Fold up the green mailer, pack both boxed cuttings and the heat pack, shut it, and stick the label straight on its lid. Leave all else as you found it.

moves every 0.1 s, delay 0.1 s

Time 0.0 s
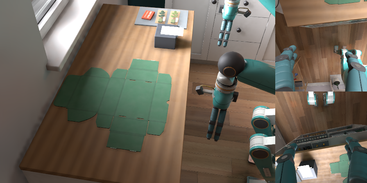C545 R592690532500600500468500405126t500425646i512574647m488574647e628654593 L559691409500600500533500595126t500575645i512426647m488426647e629650388

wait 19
R500498500e497503500 L500498500
R501492500e493505499 L501492500e498499495
R501486500e491503498 L501485500e497495492
R501480499e492498497 L501480499e497489493
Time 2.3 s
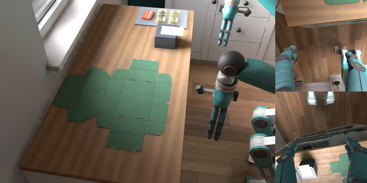C545 R592687532500600500468500405126t500425646i512574647m488574647e626655593 L559689410500600500533500595126t500575645i512426647m488426647e629649387

R501475499e493493495 L500475499500500501500e496486495
R500473500e495491494 L500473500e495485497
R499476500500500501500e497489495 L500476501e496484499
R500479500e499487496 L500479501e497484499
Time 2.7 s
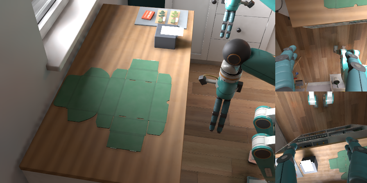C545 R592676532499600500468500405126t500425646i512574647m488574647e623651590 L560678409499600500532500595126t500575645i512426647m488426647e627642385

R500482500e500485497 L500482500e497485499
R500482500e502483498 L500482500e498485499
R500482500e503482498 L500482500e498484499
R500481500e503481498 L500481500e498483499
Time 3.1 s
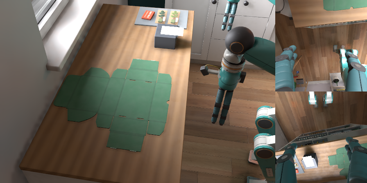C545 R592669532499600500468500405126t500425646i512574647m488574647e624646589 L560670409499600500532500595126t500575645i512426647m488426647e626637385

R500480500e503479498 L499480500e498482500
R500480500e503479498 L499480501e498481501
R499481500e503480498 L500481501e499481501
R499482500e502481498 L500481500e499481501
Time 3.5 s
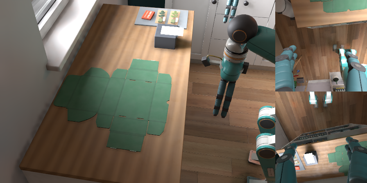C545 R592660532499600500468500405126t500425646i512574647m488574647e625637589 L560662409499600500532500595126t500575645i512426647m488426647e626630385

R500485500500500499500e502483499 L499484500500501500500e499482500
R500490501e502486501 L499490501500501499500e499485499
R499497501 L499498501e498493499
L499501500e498500499
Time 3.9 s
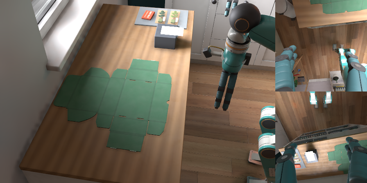C545 R592653532500600501468500405126t500425646i512574647m488574647e626629588 L559655409500600500533500594126t500575645i512426647m488426647e625622385

hold
L500498500
hold
R499501501t500504500i500496500m500496500
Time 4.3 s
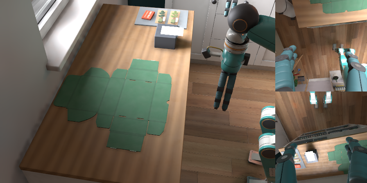C545 R592654532500600500468500405126t500425646i512574647m488574647e626629588 L559656409500600500533499594126t500575645i512426647m488426647e625622385

R494507508499500500500t500512500i500488500m500488500e505498508
R489515516e511497516
R483523525498500501500t500510499i500490499m500490499e515497521
R479529532497500501500t500507500i500489500m500489500e514504524
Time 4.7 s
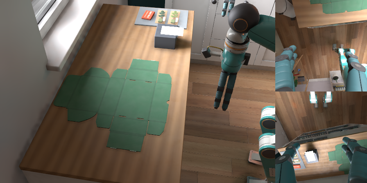C545 R589657535500600500468500405111t500435646i512563647m488563647e628629592 L559655409500600501533499594126t500575645i512426647m488426647e625622385

R477531536496500502500t500506500i500489500m500489500e510512524
R476532536497500502500t500506500i500488500m500488500
R476533536497500501500t500506500i500489498m500489498
R476533536497500501500t500507500i500488493m500488493
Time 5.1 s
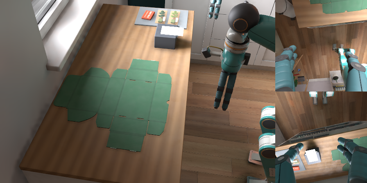C545 R578673552498600494468494405087t500445646i512549647m488549647e633636604 L559655410500600501533499594126t500575645i512426647m488426647e625622385

R476533535497500502500t500508500i500487487m500487487
R476533535497500502500t500509498i500488486m500488486
R476533536497500501500t500509494i500490491m500490491
R476533536497500501500t500509491i500490496m500490496
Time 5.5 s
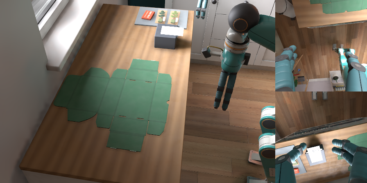C545 R567687567497599489468489406060t500455645i512532633m488532633e633646608 L559655409500600501533499594126t500575645i512426647m488426647e625622385

R477532534497501502500t500510488i500496499m500496499
R479530532497501502500t500511489i500495499m500495499
R483524526t500509493i500497500m500497500
R488516518499500501500t500507497
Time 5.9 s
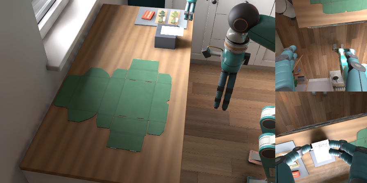C545 R558701582495599484468484407040t500468631i512525631m488525631e632654609 L559655410500600500533500594126t500575645i512426647m488426647e625622385

R494508509t500506499i500499500m500499500
Rt500496502i500498499m500498499
Rt500503500i500499500m500499500
Ri500501500m500501500
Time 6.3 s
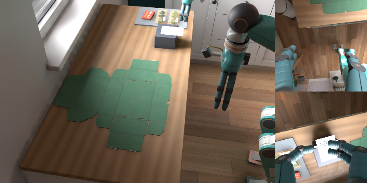C545 R555704585495599484468483407034t500471630i512522630m488522630e631656609 L559655409500600500533499594126t500575645i512426647m488426647e625622385

Ri500501500m500501500
L500501501
L499503502502500500500
L498505505505500499500
